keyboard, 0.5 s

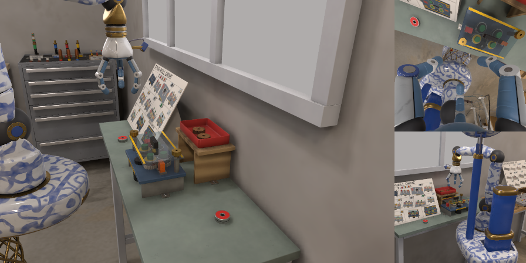R -228 226 917, 1 100 1, 18 0 -98, 75, tips 0 -46 147, 39 23 147, -39 22 147. Base. Camera 502, 1 37 93, 100 -2 0

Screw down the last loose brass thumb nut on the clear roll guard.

esc
